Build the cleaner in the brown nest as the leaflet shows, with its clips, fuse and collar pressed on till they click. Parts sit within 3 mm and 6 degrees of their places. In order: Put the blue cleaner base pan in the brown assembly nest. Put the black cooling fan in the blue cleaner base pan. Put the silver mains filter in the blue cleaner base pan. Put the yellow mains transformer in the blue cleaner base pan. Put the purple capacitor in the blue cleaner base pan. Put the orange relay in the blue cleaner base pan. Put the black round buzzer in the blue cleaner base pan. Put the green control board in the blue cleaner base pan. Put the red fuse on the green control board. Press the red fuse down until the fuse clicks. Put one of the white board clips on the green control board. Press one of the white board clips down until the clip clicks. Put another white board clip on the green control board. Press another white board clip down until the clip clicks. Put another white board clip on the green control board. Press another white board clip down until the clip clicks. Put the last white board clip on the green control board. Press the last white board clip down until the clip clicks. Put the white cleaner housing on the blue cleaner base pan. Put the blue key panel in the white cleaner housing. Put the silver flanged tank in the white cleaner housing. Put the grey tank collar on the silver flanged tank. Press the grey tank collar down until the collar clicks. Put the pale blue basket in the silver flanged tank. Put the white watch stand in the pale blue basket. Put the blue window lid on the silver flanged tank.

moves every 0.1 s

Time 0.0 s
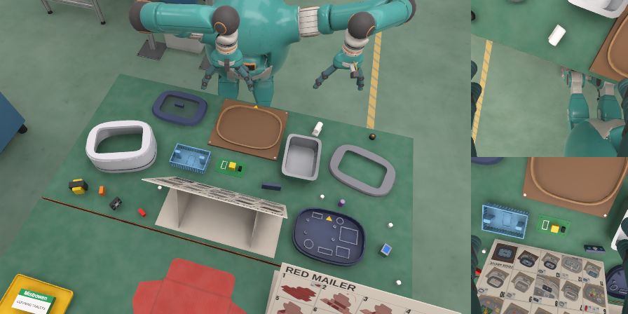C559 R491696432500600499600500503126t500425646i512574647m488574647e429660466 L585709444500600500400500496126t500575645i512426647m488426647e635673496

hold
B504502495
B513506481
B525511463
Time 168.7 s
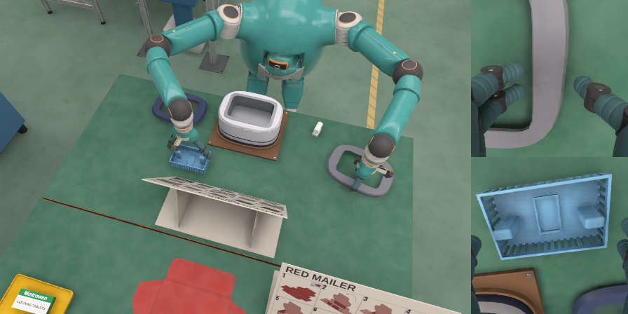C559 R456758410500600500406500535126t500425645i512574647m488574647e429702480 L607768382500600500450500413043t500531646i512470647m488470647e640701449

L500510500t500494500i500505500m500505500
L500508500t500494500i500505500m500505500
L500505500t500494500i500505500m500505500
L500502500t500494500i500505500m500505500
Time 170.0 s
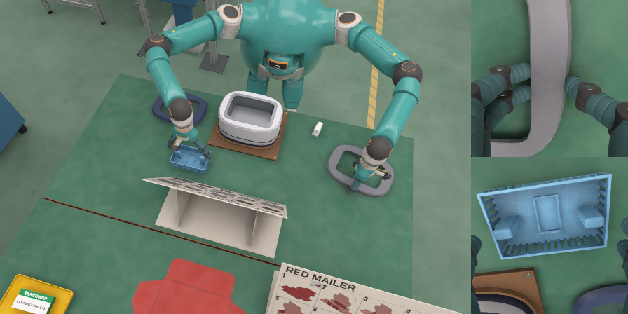C559 R456758410500600500406500535126t500425645i512574647m488574647e429702480 L607771383500600499450500413028t500522645i512477646m488477646e641702449

L498477501
L490464504
L479457509501499500500
L464461517501498500500e490477501
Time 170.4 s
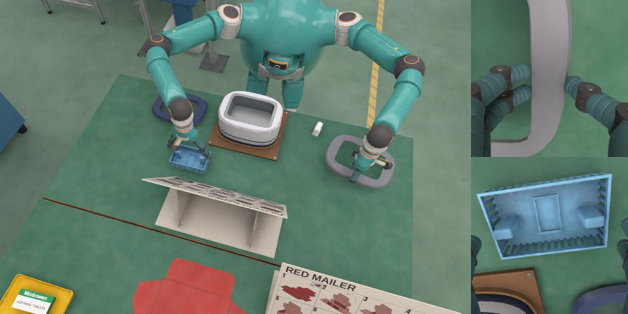C559 R456758410500600500406500535126t500425645i512574647m488574647e429702480 L600755385500600500452499412028t500522645i512477646m488477646e640696449

L453471522501497500500
L449477524500496499500
L447479525500496499500
L447479525501496500500
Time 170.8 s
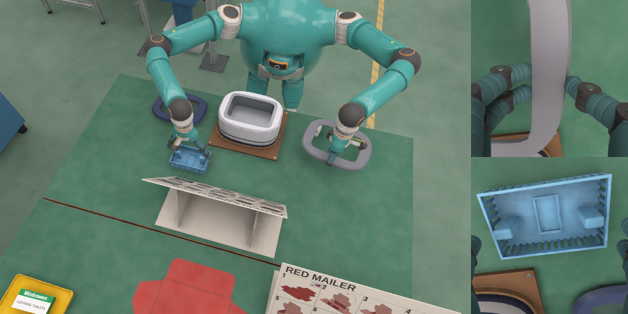C559 R456758410500600500406500535126t500425645i512574647m488574647e429702480 L578745396501600499456500410028t500522645i512477646m488477646e633689448

L447479525501497500500
L447479525501497500500
L447480525501496500500e466485498
L447479525501496500500e463484500
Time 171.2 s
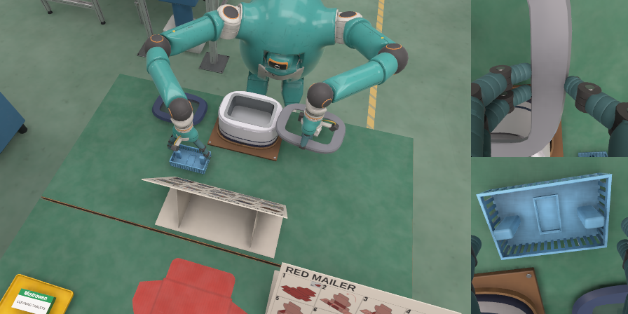C559 R456758410500600500406500535126t500425645i512574647m488574647e429702480 L558737405500600500461500408028t500522645i512477646m488477646e619683447

Re500496501 L447479525500496500500e461486501
L447479524501497500500e459488503
L447479524501497501500
L447479524500496500500
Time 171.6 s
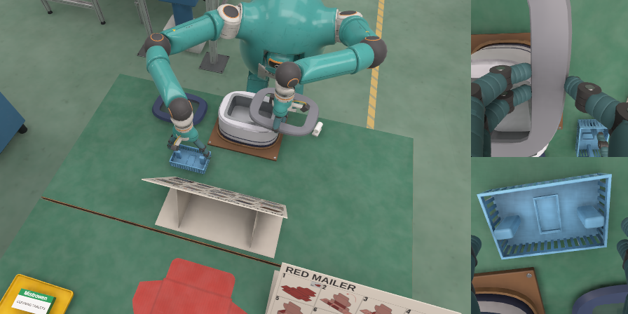C559 R456758410500600500406500535126t500425645i512574647m488574647e429700480 L534728416500600501466501406028t500522645i512477646m488477646e601677448

L448481525500496500500
L447486525501497500500
L450495524501497500500
L465518516
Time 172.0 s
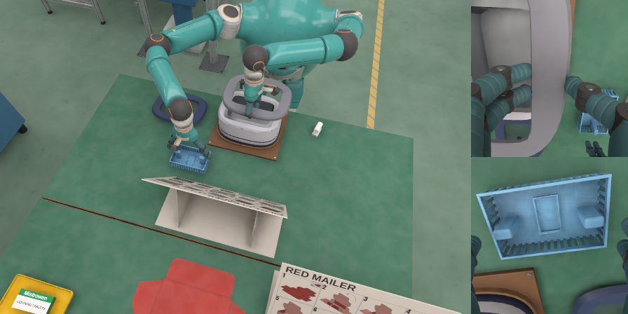C559 R455758410500600500406500535126t500425645i512574647m488574647e429701480 L509723428501600501471501404028t500522645i512477646m488477646e580675453

L483538507500499501500
L496540501500499501500
L500528500
L500513500
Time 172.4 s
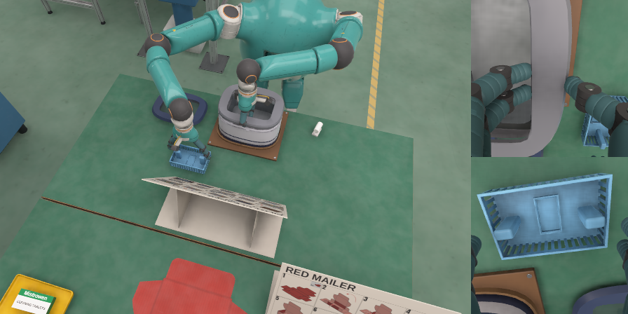C559 R456758410500600500406500535126t500425645i512574647m488574647e429701480 L507737429500600501472501404028t500522645i512477646m488477646e578682451

L500504501
hold
hold
hold
hold
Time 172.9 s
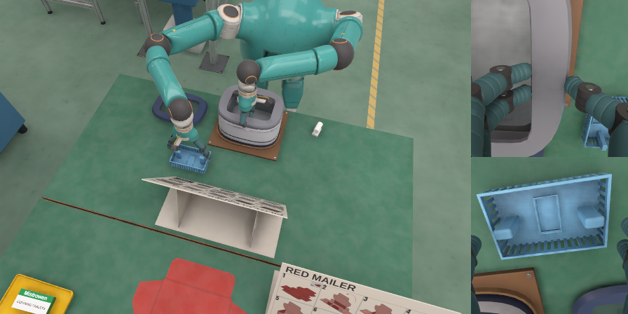C559 R456758410500600500406500535126t500425645i512574647m488574647e429701480 L507738429500600501472501404028t500522645i512477646m488477646e578682451

L501503500499500500500
L501506500497499501500
L501508500
L500507500
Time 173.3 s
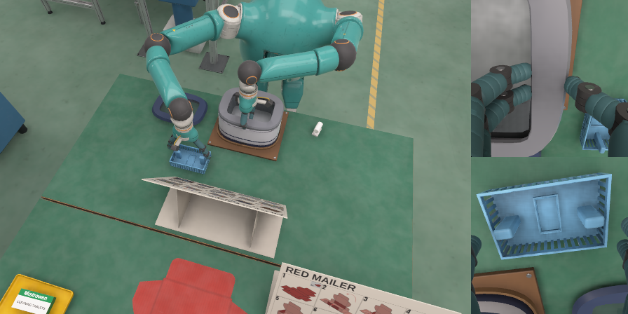C559 R456758410500600500406500535126t500425645i512574647m488574647e429701480 L507741429499600498473498404028t500522645i512477646m488477646e580682450

L500506500
L500505500
L500503500
hold
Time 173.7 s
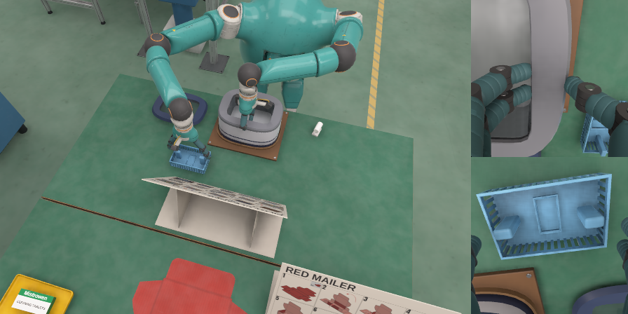C559 R456758410500600500406500535126t500425645i512574647m488574647e429701480 L507742429499600498473498404028t500522645i512477646m488477646e580683450

hold
L500501500t500493498i500506498m500506498
Lt500501500i500501500m500501500
Lt500502500i500498500m500498500
Lt500502500i500497500m500497500
Lt500503500i500496500m500496500
Lt500508500i500492500m500492500
Lt500516500i500485500m500485500
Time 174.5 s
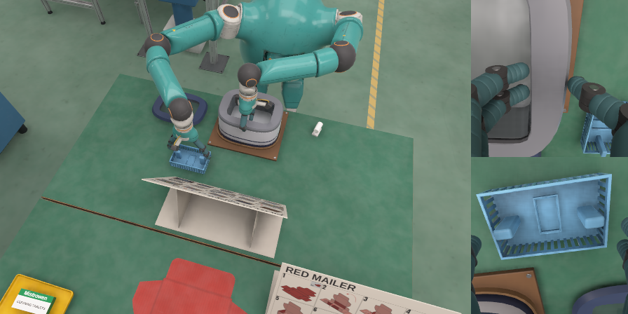C559 R456758410500600500406500535126t500425645i512574647m488574647e429701480 L507742429499600498473498404038t500527645i512472647m488472647e580683450

Lt500523500i500480500m500480500
Lt500524500i500476500m500476500
Lt500528500i500476500m500472500
L500497500t500529500i500471500m500475501
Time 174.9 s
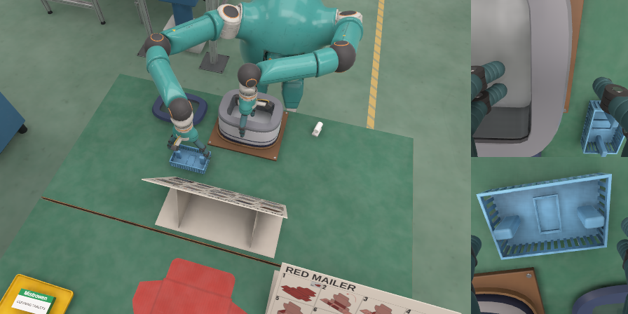C559 R456758410500600500406500535126t500425645i512574647m488574647e429701480 L507742429499600498473498404090t500554646i512447647m488446647e580683450

L500489500t500519500m500483500
L502484506t500510500
L505488520t500501500i500497499m500495499
L509494532501500499500t500502500e514486502
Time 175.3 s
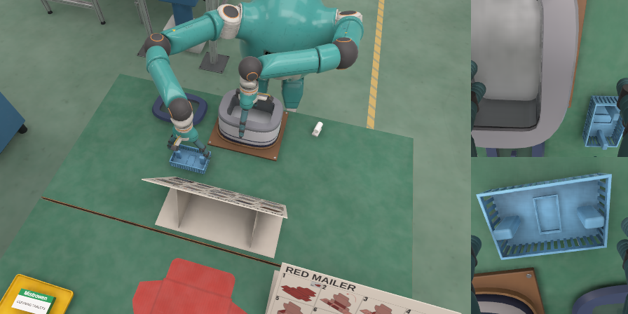C559 R456758410500600500406500535126t500425645i512574647m488574647e429701480 L508738433499600498473498404126t500574646i512426647m488429647e582680450

L510498536e513487502
L509502531e511491501
L505506519
L502510509
